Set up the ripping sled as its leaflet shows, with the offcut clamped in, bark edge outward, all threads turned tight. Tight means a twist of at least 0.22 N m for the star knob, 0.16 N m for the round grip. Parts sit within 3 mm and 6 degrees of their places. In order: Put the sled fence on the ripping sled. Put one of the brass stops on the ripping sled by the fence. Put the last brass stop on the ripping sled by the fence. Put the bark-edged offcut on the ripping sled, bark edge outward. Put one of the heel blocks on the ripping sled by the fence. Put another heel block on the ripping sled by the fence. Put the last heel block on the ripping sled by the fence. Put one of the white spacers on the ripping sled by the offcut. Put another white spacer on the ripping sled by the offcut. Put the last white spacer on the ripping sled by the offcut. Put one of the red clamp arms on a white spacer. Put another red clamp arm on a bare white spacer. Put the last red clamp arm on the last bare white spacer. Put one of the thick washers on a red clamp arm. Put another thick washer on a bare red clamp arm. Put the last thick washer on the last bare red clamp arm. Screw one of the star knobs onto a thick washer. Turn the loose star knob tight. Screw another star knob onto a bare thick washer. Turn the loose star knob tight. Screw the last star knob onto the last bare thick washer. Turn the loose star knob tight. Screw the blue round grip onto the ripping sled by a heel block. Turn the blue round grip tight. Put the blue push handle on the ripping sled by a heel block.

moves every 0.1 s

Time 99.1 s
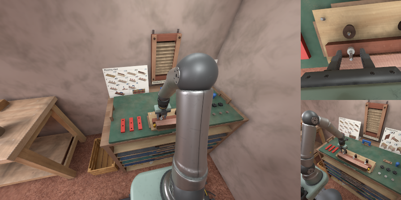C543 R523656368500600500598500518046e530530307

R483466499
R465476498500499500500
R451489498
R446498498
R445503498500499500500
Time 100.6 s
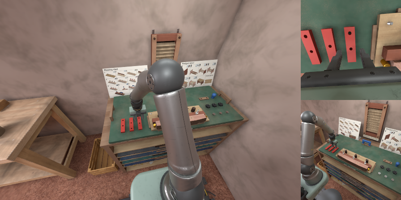C543 R480659366500600500598500520046e512535311

R499504502
R499510506
R499517509500501500500
R499523508
R499524505
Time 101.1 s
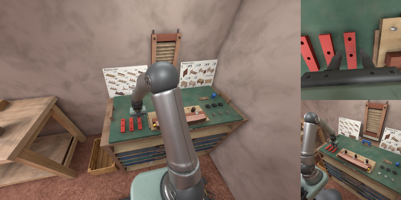C543 R480666369500600500598500519046e510540317

R499520503
R500513501
R500506500
hold
R500500500
hold
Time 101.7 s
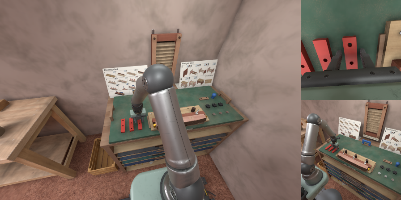C543 R480672369500600500598500519046e508543320

R500500500500501500460
R500500500500501500460
R500500500500500500460
R500500500500500500490
R500500500500500500490
R500500500500500500490
R500495500
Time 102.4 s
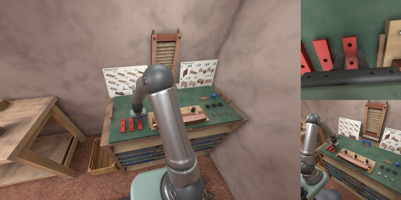C543 R480672369500600500598500518029e508543320

R500487500
R500475500
R500463500
R506454501
R516450501
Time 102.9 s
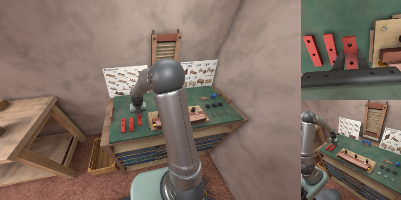C543 R482653370500600500598500518029e513536312

R529458503
R543472504
R552486505
R556495506
R555500506
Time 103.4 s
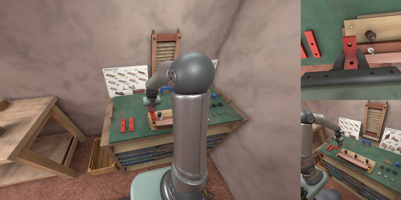C543 R508643372500600500598500518029e525529303

R551501505500500500500
R539504504
R523510502
R510511502
hold
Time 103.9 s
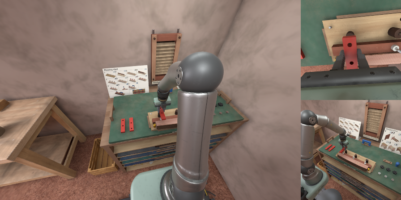C543 R522646374500600500598500518029e530529305

hold
hold
hold
R500505499
R500509499
R500509500
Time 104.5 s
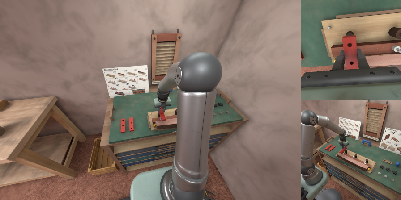C543 R522648374500600500598500518029e530530306

R500508499
R500510499
R499513500
R500514500
R500513500
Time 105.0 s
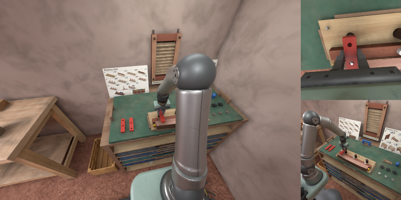C543 R522654374500600500598500518029e529532310

R500511500
R500508500
R500504500
hold
R500501500
hold
R500501500500500500517
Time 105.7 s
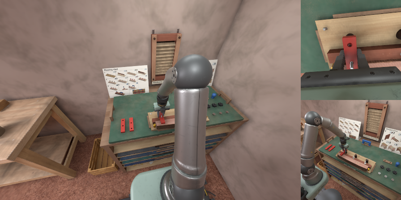C543 R522658374500600500598500518029e529533312

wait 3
R500500500
hold
R500499500
R500490500
R497479500
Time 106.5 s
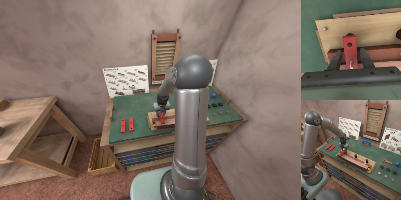C543 R522656373500600500598500518046e529532311

R486470497
R471468494
R454480491500499500500
R443494490
R438501489
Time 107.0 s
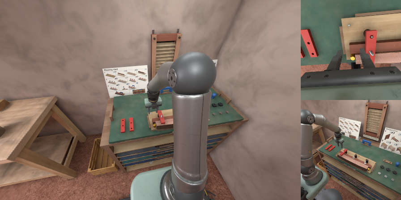C543 R503645370500600500598500519046e524529303

R437503488
R437503488
R439505489500499500500
R448517490
R460529492
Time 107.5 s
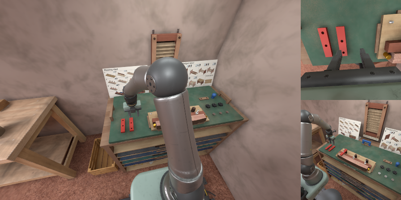C543 R470649364501600500598499520046e510533306

R478530496
R492524499
R499514500
hold
hold
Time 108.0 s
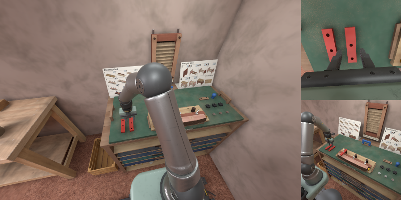C543 R464659363500600500598500520046e505538311

hold
R501507496
R502514491500501500500
R503520490
R503523491500501500500
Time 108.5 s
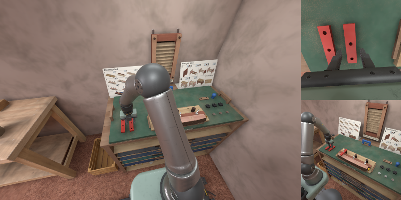C543 R465665360500600500598500519046e503539312

R501522494
R500518498
R500510500
hold
hold
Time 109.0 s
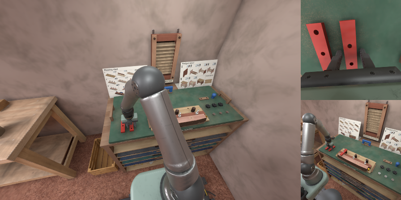C543 R465672358500600500598500518046e501542315

hold
R500500500500500500460
R500500500500500500460
R500500500500500500460
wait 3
R500498500
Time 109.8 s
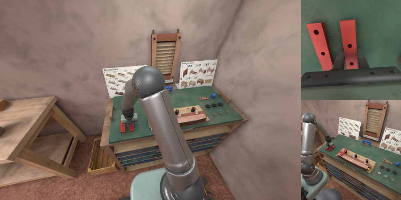C543 R465672358500600500598500518029e501542315

R500491500
R500481500
R500467500
R502455501500501500500
R511451502500504500500
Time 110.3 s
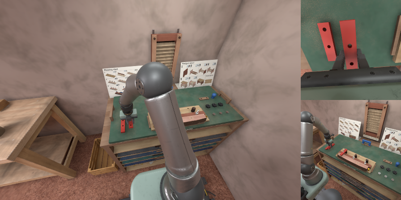C543 R466658358500600500598500518029e506536308

R519455504500509500500
R524469506499520500500
R526483506499531500500
R529492507500536500500
R533496508500536500500
